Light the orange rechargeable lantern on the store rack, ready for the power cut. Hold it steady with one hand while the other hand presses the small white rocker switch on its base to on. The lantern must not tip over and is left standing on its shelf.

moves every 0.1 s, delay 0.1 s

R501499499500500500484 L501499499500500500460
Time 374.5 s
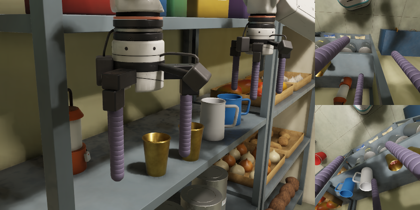C514 R563544453500600500466500406116e650520476 L493546356500600500466500406116e550442285

R503502503498499502500 L501501502501500501460
R507506508496498506500 L501504508504501503460
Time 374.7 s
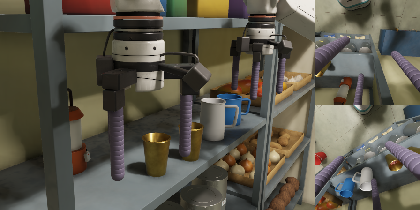C514 R563544454500600499466499406116e650520476 L493546356500600500466500406113e550442285

R509509511494499509500 L501505513505502505460
R506510509493499510500 L500505515505502505460
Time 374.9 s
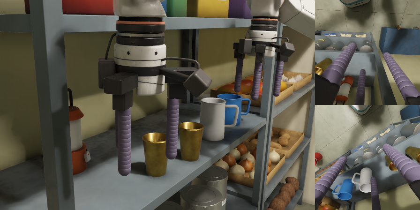C514 R564547456495600495468494405100e656520476 L493548359497600503465502406070e550442286

R502510508492499511500 L499506515506502505460
R497511506491499512500e532486490 L497508516506502505471e498502502
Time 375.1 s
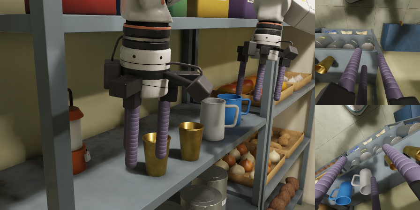C514 R565550459485598488470484406100e669514473 L493550363492599508463505407024e551442287

R492513502490500513500e527493491 L496509520507502506500
R485516499487501516500 L495509524508503506500
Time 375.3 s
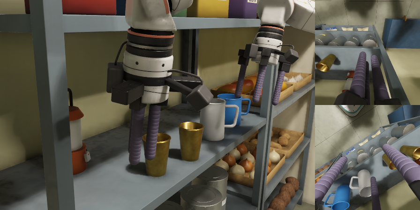C514 R564551459480597483471478407100e671513472 L492551366489599512462507408016e550442287

R479515496486502517500 L495509525509503506500
R474509492488502516500 L494508525509503507500
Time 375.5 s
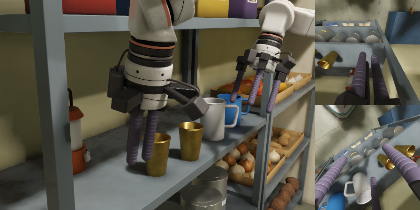C514 R560555459468591473474465410100e677512470 L491553372485597518459510409016e550443289

R467505487488501515500 L493508524508503506500
R462502485488502515500 L493508524508503506500
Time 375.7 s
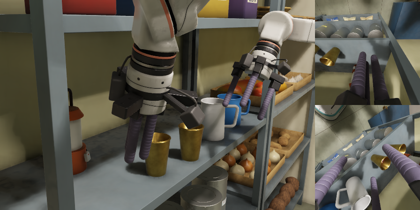C514 R554557457458584466477454414100e679512469 L489555378481595524456514411016e549444291

R457499485487502515500 L492508524509503506500
R454495485487502514500 L493507524509503506500
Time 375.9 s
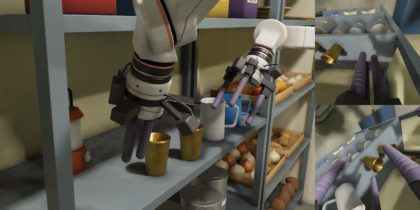C514 R543557453447573456483440422100e674514471 L487558385477592532453518414016e547447295

R451492485487502514500 L493507524509503506500
R449490487487502514500 L492506525509503506500
